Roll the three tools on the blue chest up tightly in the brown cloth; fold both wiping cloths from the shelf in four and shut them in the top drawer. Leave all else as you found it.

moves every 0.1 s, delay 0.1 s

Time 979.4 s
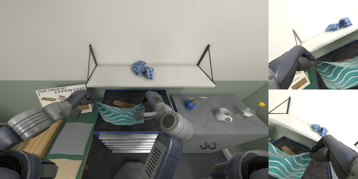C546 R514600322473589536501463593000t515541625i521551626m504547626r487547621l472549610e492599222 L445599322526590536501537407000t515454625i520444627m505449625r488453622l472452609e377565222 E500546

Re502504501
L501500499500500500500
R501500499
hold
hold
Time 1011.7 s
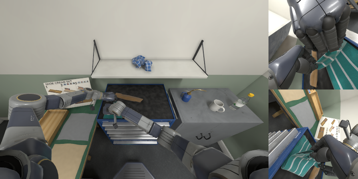C546 R454664344511586550401511504000t514543624i523554627m504546624r487547622l472549610e543622284 L456664370522590538403522504000t516463625i519448626m504453625r487453621l473451610e400577296 E500546

R485516499500500498500 L485517499500500498500
R485517499500500498500 L485517499500500498500
R485517498 L486517499500500498500
R487516498501500499500 L487516499500500498500
R490513498501500498500 L490513499
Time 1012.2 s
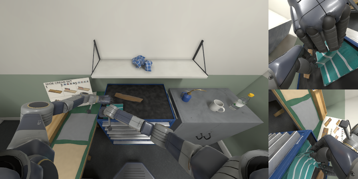C546 R446674344515585550401514504000t514543624i523554627m504546624r487547622l472549610e534618286 L447673370526589537404527504000t516463625i519448626m504453625r487453621l473451610e404587295 E500546

R494509498 L494509499500500499500
R497505499 L497505499
L499502498
R500499498
hold
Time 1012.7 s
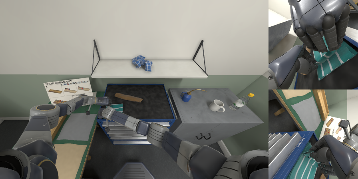C546 R443677344516585551401516504000t514543624i523554627m504546624r487547622l472549610e531617286 L445677370527589537404528504000t516463625i519448626m504453625r487453621l473451610e406591295 E500546

hold
hold
hold
L502498499
L503498499
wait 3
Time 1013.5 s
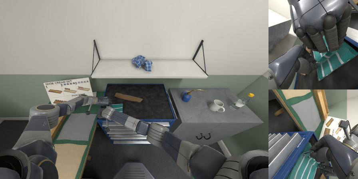C546 R443677344515585551401516504000t514543624i523554627m504546624r487547622l472549610e531617286 L445677370527589537404528504000t516463625i519448626m504453625r487453621l473451610e406591295 E500546

R501500498t503518493i497486495m501498499r500502500l500501500 L500499498t501478491i501512495m500504497r500498501l499498500
R500500498t502505497i498500499m500507500r500508501l499509501 L499499498t500490496i502500500m500495500r500491501l499493500
R498500499t502489500i499508499m500514501r499515501l499515501 L498500499t499505499i501490500m500490499r499485501l498485501
R497500499t502484501i500512499m499517501r500516500l500514500 L497500499t498511499i499486499m500485500r500483500l500482500
R496500499t502482500i500512497m500515501r501512500l501509499 L496500498t498513500i499486498m500485499l501488500
R495500499t501489500i500509498m501511500r501507499l501505499 L495500498i500492499m500489500l501494499
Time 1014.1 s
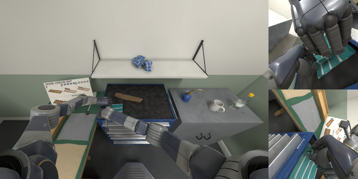C546 R442677344516585551401516504019t515530624i521564625m503563625r487564622l472564610e529616286 L443677370527589537404528504019t515471624i521436625m504438625r487435622l472433610e406592295 E500546

R495501499t500497500i500503500m501504500l501505499 L494500498t500503500i500498500m500495500
R495501499i500500501m500500501 L495500498m500499501
R495500499l500502500 L495500499t500499501l500499500
R495500498t500501500i500499500m500499500 L495499499
R496500499 L496499498t500499500
